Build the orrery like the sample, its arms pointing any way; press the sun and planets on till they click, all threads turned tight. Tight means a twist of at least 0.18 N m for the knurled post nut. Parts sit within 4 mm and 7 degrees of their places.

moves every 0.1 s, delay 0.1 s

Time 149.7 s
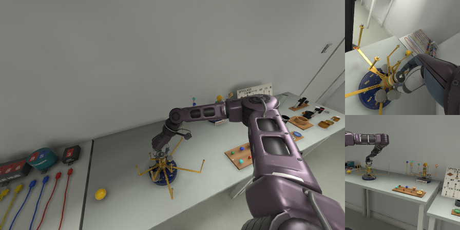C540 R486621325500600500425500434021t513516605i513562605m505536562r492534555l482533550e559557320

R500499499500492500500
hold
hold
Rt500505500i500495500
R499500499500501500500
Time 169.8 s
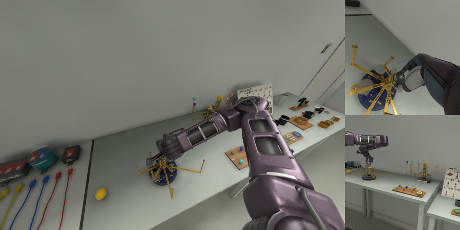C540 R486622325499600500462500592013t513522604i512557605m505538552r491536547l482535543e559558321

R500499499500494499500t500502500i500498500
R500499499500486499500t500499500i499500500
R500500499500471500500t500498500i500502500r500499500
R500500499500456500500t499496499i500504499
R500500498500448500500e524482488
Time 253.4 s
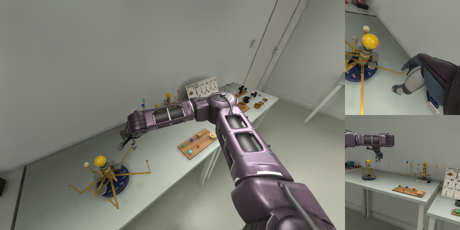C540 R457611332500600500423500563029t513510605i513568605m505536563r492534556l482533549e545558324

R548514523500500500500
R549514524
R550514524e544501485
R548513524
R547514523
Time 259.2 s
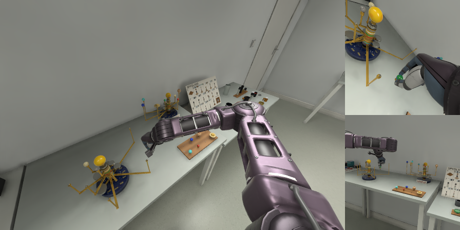C540 R468616326500600500422500563006t513525605i513551606m505537557r492534551l482534546e551562323

R456484465
R456484465
R456486465
R458488466
R463493470e445441488
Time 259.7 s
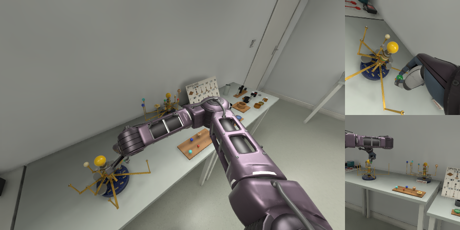C540 R447608309500600500422500563006t513525605i513551606m505537557r492534551l482534546e524560324

R476501480e460442488
R489507492e480469492
R497509497
R500504501500500500500
hold
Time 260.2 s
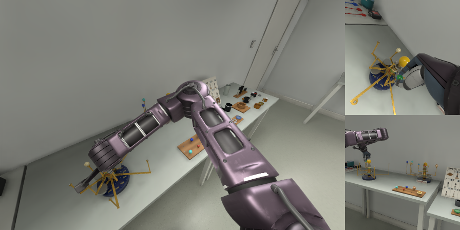C540 R439610303500600500422500563006t513525605i513551606m505537557r492534551l482534546e513546321

hold
hold
hold
hold
R501500499
hold
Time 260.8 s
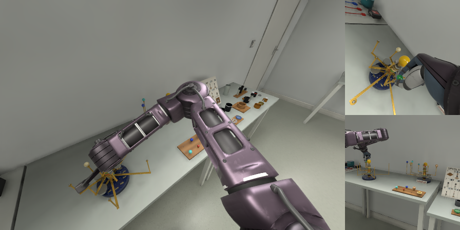C540 R439610303500600500422500563006t513525605i513551606m505537557r492534551l482534546e514546321

hold
hold
R500501499
R500503498
R499504498
R499505498
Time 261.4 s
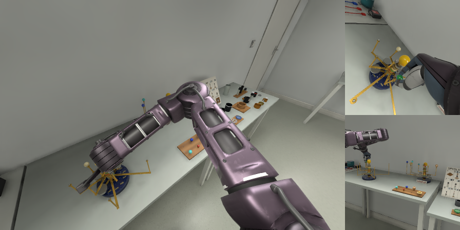C540 R439611302500600500422500563006t513525605i513551606m505537557r492534551l482534546e513547321

R499505499
R500505499
hold
hold
hold
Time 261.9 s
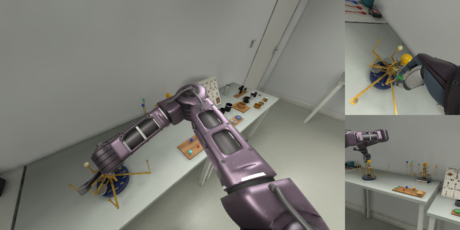C540 R439613302500600500422500563006t513525605i513551606m505537557r492534551l482534546e513548321

Rt501504499i501496499
Rt500499500i500499500
Rt500498500i500502500
Rt500496500i499504500
Rt500493500i499509499m500500501r500500501l500500501
Rt500496500m500499503r500500502
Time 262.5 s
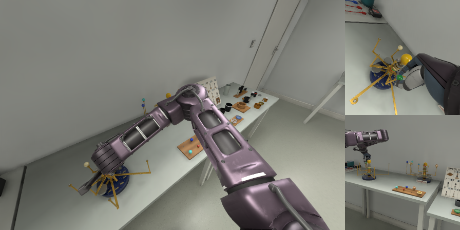C540 R439613302500600500422500563011t513522605i513554606m505537557r492534551l482534546e513548321

Rt500499499i500504499m500500504r500499502l500500502
Ri500500499m500500504r500499502
R500496499t500502500i500498500m500500502r500500502
R500489499t500501500m500500502r500500502l500500501
R501486500i500499500l500500501
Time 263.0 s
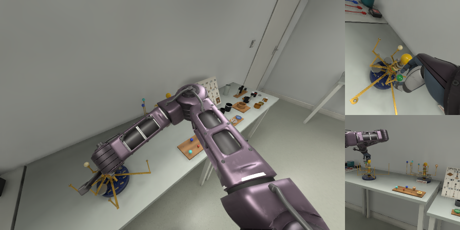C540 R439612302500600500422501563015t513520604i512559605m505536561r492534554l482534548e514547321

hold
R500497499l500499502
hold
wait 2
Rt499504500i500495500
hold
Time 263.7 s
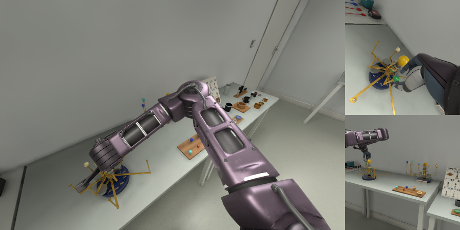C540 R439609303500600500422500563014t513521604i512558605m505536562r492533555l482533550e514546321

Rt500504500i500495500
Rt500504500i500495500
Rt500504500i500495500
Rt500504500i501495500
Rt500504500i501495500
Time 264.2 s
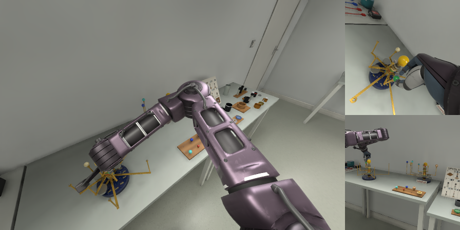C540 R439609303500600500422500563004t512527604i513550605m505536562r492533555l482533550e514546321

Rt500504500i501495500
Rt500504500i500495500
Rt500504500i500495499
Rt500504500
Rt500505500
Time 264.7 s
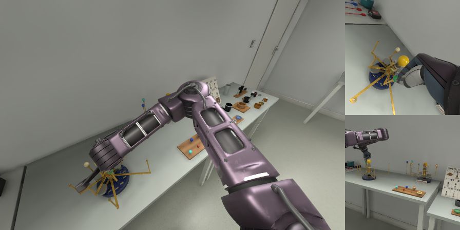C540 R439609303500600500422500563000t513532605i514543605m505536562r492533555l482533550e514546321

R499501499t500503499i500497499
Rt501508497i502491497m500500498r500501499l501500498
Rt501504498i501494498m500500497r500500498
R500500499r500500497
Rm500500497l500500498
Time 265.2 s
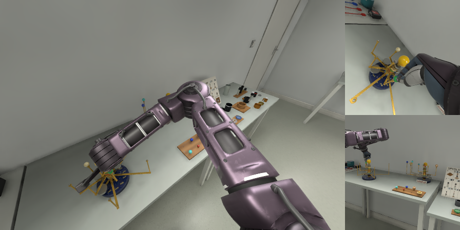C540 R439610303500600500422500563000t513534604i514542605m505536560r492534554l482533549e514546321

R500501499
R500502499r499501499
R500505499l500501499
R500508499t501507498i501494498
R500513499t501508497i502492497r500501499
